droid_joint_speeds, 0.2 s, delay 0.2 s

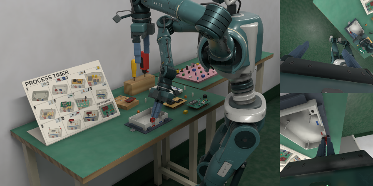R joints 90 9 -126 112 41 -40 -110, 350 71 61, 24 44 -87, -87 49 1, 6. L joints 1 121 25 113 129 -99 32, 321 345 438, 0 0 -100, 0 -100 0, 110. Torso joints 445. Base. Camera -17 1566 818, 26 -89 -38, -96 -26 -4

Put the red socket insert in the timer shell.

[-0.01, 0.00, -0.01, -0.02, -0.01, 0.02, -0.01, 1.00, 0.00, 0.00, 0.00, 0.00, 0.00, 0.00, 0.00, 0.00, 0.000, 0.000, 0.000, 0.00]
